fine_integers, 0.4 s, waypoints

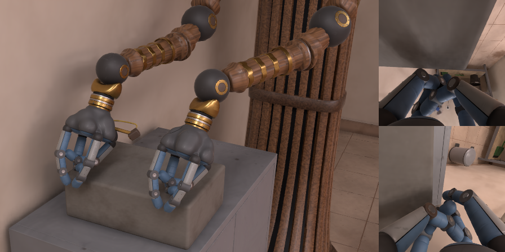R 981 -252 126, 54 -3 -84, 65 -62 44, 0, tips 0 36 117, 15 0 179, 0 18 180, 19 1 139. L 970 -9 126, 55 -10 -83, -56 69 -46, 0, tips 0 -36 117, -18 0 139, 0 -18 180, -15 0 179. Camera 1855 452 722, -84 -39 -38, -44 90 3
98052,-25168,12559,25045,11933,7189,0,0,3588,11670,1502,2,17910,-3,1827,18042,1948,53,13888,96962,-915,12587,-9799,24135,-4257,0,0,-3572,11690,-1778,-48,13902,-1,-1806,18009,-1495,2,17896

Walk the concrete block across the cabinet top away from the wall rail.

96172,-25168,9993,25752,12349,6067,0,0,3455,12123,1524,3,17858,-2,1524,17858,2723,32,12453,95055,-1039,10031,-10137,24981,-3603,0,0,-3404,12168,-2560,28,12460,0,-1567,17901,-1567,3,17900
